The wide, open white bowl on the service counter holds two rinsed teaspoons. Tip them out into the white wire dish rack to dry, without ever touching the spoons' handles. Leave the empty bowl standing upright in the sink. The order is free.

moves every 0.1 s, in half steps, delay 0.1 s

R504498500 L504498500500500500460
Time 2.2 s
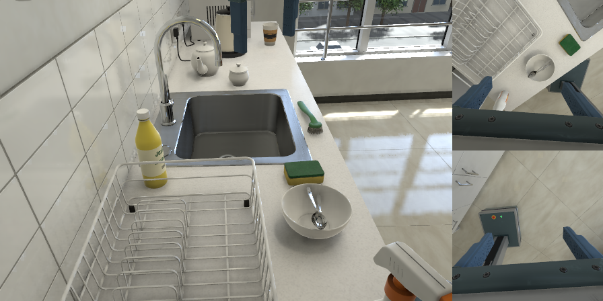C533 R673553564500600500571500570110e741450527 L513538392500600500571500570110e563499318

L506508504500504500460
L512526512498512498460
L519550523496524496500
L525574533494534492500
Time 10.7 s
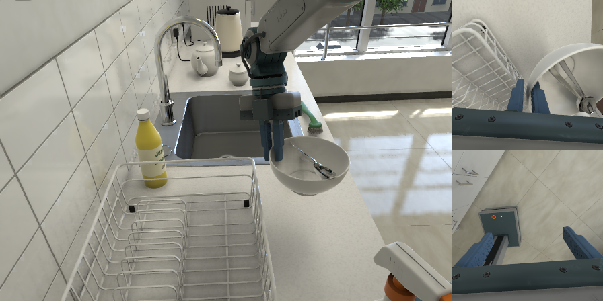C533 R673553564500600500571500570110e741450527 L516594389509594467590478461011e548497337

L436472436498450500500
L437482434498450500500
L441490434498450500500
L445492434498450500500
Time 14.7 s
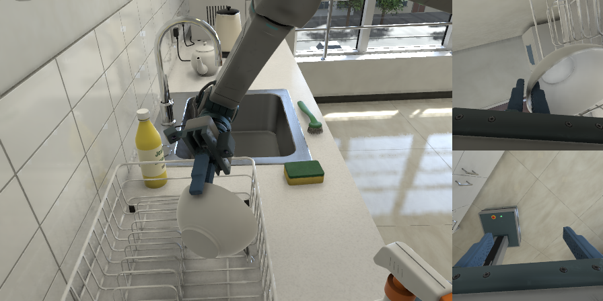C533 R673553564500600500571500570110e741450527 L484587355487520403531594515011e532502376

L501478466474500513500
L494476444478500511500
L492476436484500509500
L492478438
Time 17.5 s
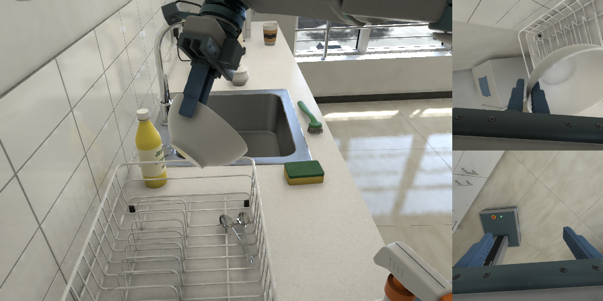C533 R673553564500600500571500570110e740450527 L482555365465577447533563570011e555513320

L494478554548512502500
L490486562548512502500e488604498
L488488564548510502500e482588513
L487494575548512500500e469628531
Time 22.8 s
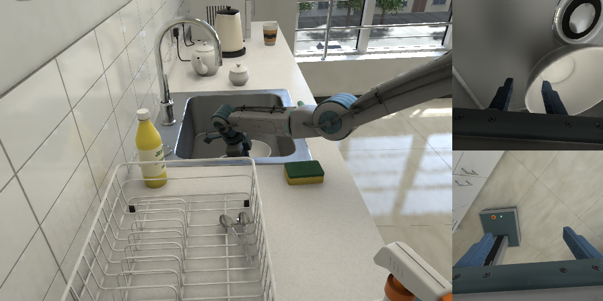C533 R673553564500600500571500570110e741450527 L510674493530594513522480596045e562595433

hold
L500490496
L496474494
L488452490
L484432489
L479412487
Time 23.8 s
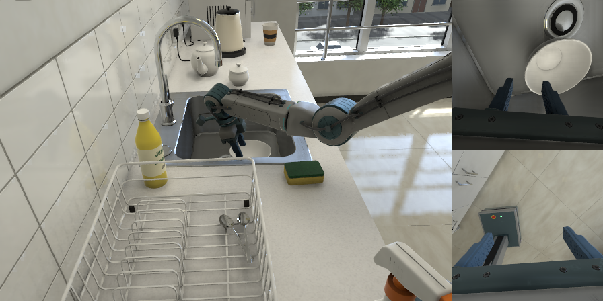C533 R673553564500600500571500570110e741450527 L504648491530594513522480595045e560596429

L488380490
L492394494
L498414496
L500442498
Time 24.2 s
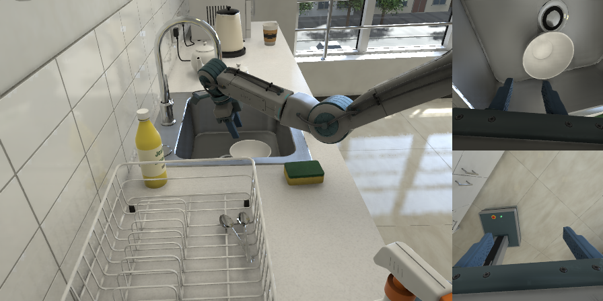C533 R673553564500600500571500570110e741450527 L502633490530594513522480596045e558593428

hold
hold
L500494498
hold
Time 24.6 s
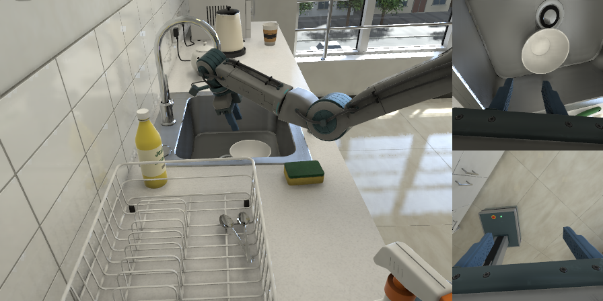C533 R673553564500600500571500570110e741450527 L502629490530594513522480596045e557592429

hold
hold
hold
L500498498
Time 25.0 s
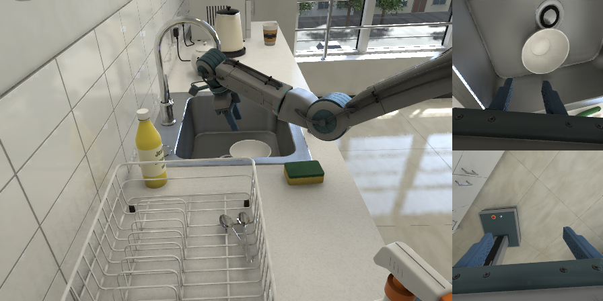C533 R673553564500600500571500570110e741450527 L502629490531594513522480595045e557592429

hold
hold
hold
hold
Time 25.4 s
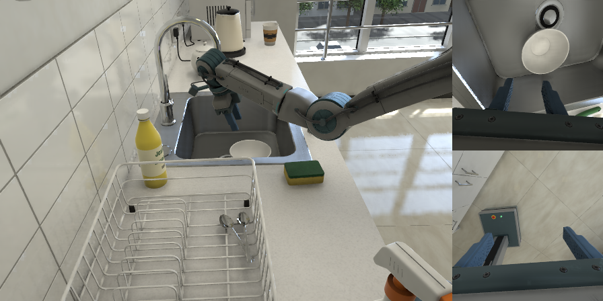C533 R673553564500600500571500570110e741450527 L502629490531594513522480595045e557592429

done
